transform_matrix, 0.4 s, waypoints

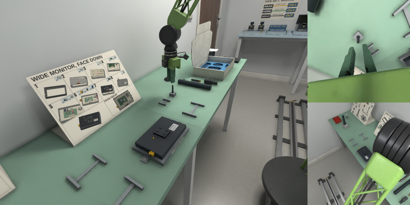R 811 -205 888, 0 0 -100, -50 87 0, 22. Base. Camera 810 582 1246, 11 -84 -52, -99 -9 -8
matrix: -0.868 -0.497 0.000 0.811 -0.497 0.868 0.000 -0.205 0.000 0.000 -1.000 0.888; gripper: 0.022
base: 0.000 0.000 0.000

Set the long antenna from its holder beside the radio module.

matrix: -0.869 -0.495 0.000 0.805 -0.495 0.869 -0.001 -0.208 0.000 -0.001 -1.000 0.876
